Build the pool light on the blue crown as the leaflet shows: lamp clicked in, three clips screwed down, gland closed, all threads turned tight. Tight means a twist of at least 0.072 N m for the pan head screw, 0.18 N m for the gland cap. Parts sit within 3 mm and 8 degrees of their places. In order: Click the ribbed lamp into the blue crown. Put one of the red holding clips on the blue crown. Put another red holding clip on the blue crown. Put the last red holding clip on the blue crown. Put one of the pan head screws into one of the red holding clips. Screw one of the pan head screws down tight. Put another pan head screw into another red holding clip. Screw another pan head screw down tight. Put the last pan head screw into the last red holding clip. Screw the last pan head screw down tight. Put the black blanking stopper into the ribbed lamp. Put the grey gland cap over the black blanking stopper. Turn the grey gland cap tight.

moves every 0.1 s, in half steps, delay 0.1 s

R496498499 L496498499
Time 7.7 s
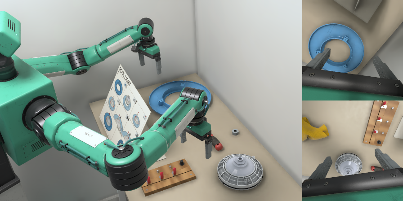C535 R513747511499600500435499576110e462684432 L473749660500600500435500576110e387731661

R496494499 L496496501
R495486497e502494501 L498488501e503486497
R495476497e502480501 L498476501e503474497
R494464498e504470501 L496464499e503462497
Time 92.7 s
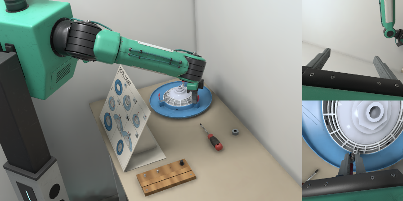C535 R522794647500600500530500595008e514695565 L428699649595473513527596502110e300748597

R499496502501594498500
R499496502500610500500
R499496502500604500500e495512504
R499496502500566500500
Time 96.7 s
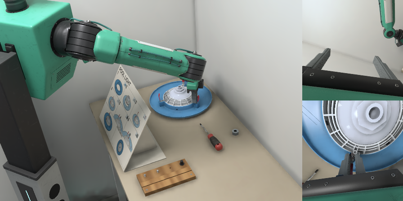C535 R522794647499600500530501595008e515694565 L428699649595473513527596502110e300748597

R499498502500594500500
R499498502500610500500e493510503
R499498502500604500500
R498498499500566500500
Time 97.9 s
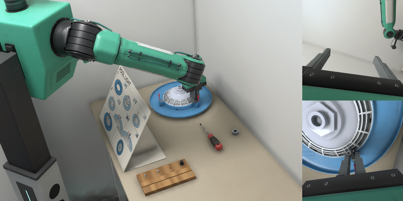C535 R522794647500600500584500555013e513697564 L428699649595473513527596502110e300748597

R496498495500394500500
R498496496500432500500
R498496499500472500500
hold
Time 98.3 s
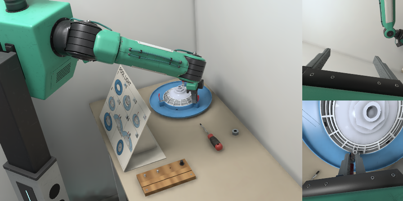C535 R522794647500600500529500596013e514694564 L428699649595473513527596502110e300748597

hold
R498498499500514500495
R498498499500532500500
R497498500500564500500e497504505
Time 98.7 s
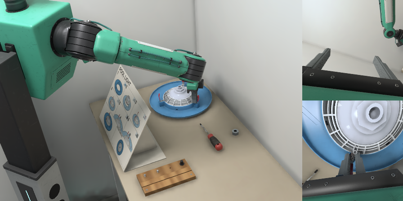C535 R522794647500600500530500595013e514695565 L428699649595473513527596502110e300748597

R499498502500594500500
R499498502500610500500
R499498502500606500497
R498498499500566500500e498506503
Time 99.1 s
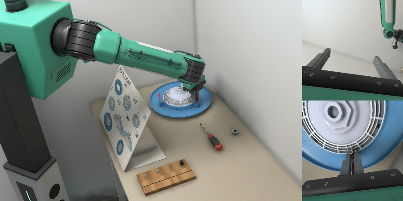C535 R522794647499600500579500561008e513696564 L428699649595473513527596502110e300748597

R498498499500526500500
hold
hold
hold
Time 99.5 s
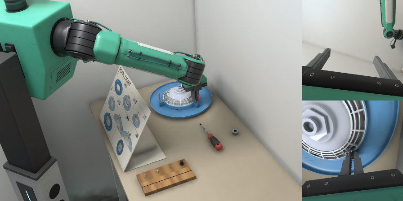C535 R522794648499600500594501535007e513697564 L428699649595473513527596502110e300748597

hold
R496498499498490499506
R496498499498474499500
R496498499500438500500
R497498498502404501500
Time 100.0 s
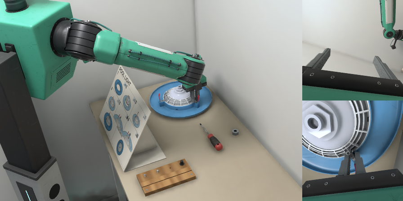C535 R522794647500600499588500547013e513697565 L428699649595473513527596502110e300748597

R495496497500386500500e505486506
R495496497500390500500
R497496498500430500500
R497498498500472500500
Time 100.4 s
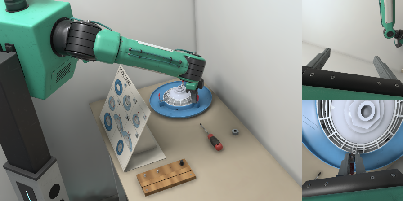C535 R522794647500600500531500595013e514694565 L428699649595473513527596502110e300748597

hold
hold
R498498499500514500494
R499498502500532500500
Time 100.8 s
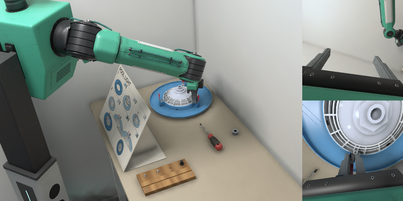C535 R522794647500600500527500596012e514694565 L428699649595473513527596502110e300748597

R499498502500566500500e498506503
R499498502500594500500
R500498503500610500500
R500498500501606498500
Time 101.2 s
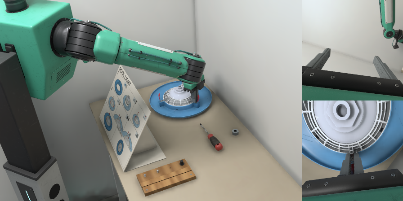C535 R522794647499600500572501570008e514696565 L428699649595473513527596502110e300748597

R500498500501568498500e496504502
R498498499500524500500
hold
hold
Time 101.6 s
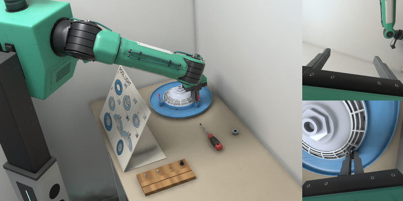C535 R522794648499600500593501536008e513697565 L428699649595473513527596502110e300748597

R496498499500490500505
R496498499500474500500
R496498499500438500500
R497498498500404500500
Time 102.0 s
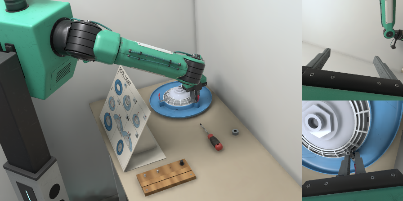C535 R522794648499600500588501548013e513697565 L428699649595473513527596502110e300748597

R495496497500386500500e507486507
R495496497500392500500
R497496498500432500500
R500498497500472500500
